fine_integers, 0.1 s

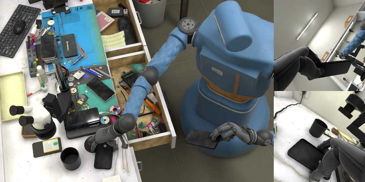R 844 -301 18, 6 0 -100, 48 -88 3, 91, tips 16 -7 123, 28 99 125, 6 102 125, -13 40 64. L 630 116 175, 77 -61 -20, 7 39 -92, 3, tips 17 -36 123, 24 -55 125, 6 -56 124, -14 -43 56. Camera 1419 277 1709, -45 -30 -84, -52 85 -3
84389,-30088,1764,30316,7707,947,9086,1633,-658,12312,2837,9921,12512,560,10235,12467,-1315,4021,6438,62999,11618,17462,-5262,19164,-13090,313,1689,-3577,12299,2419,-5503,12515,560,-5577,12425,-1358,-4306,5624

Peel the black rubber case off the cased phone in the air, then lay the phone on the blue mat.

84383,-30102,1764,30316,7706,948,8843,1631,-573,12413,2839,9850,12531,560,9871,12468,-1319,4025,6656,62989,11617,17500,-5267,19146,-13112,0,2305,-6696,10788,2219,-3409,11518,560,-4115,11563,-1350,-4315,5626
